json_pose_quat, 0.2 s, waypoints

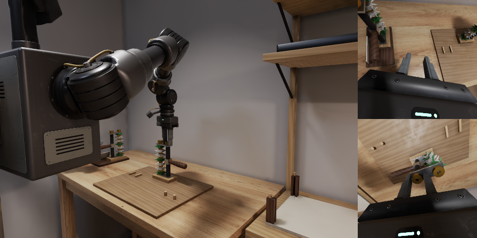R 596 -61 197, 0 0 -100, 33 94 0, 30. L 540 347 170, 61 -35 -71, -50 -87 0, 33. Base. Camera -258 -667 418, 84 53 -11, 53 -84 -2
{"right": {"position": [0.596, -0.061, 0.197], "rotation": [0.001, 0.169, 0.986, 0.001], "gripper": 0.030}, "left": {"position": [0.540, 0.347, 0.170], "rotation": [0.100, 0.893, -0.237, 0.369], "gripper": 0.033}, "base": [0.000, 0.000, 0.000]}

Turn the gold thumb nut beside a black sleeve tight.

{"right": {"rotation": [0.001, 0.315, 0.949, 0.001], "gripper": 0.022}}
